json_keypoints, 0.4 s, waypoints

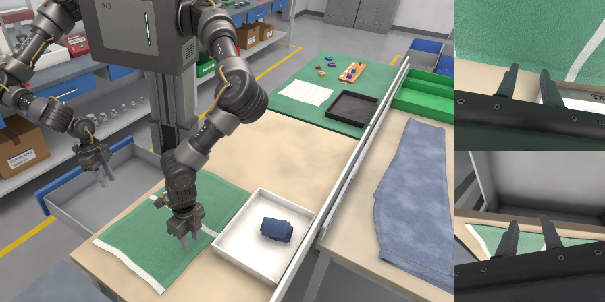R 380 -6 924, 11 36 -93, -99 -7 -14, 36. L 499 368 903, 3 10 -99, -96 30 0, 36. Base. Camera 1010 636 1692, -75 -24 -61, -33 94 3
{"right": {"points": [367.7, -48.7, 1035.0, 407.8, -3.7, 927.6, 352.8, -7.8, 919.7]}, "left": {"points": [494.8, 356.0, 1022.4, 472.1, 376.2, 903.0, 525.5, 359.6, 903.1]}, "base": [0.0, 0.0, 0.000]}

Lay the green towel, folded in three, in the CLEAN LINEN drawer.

{"right": {"points": [418.0, 107.1, 1018.7, 453.5, 127.2, 902.4, 400.3, 143.8, 902.4]}, "left": {"points": [494.4, 355.8, 1022.7, 471.7, 376.0, 903.3, 525.1, 359.4, 903.5]}}
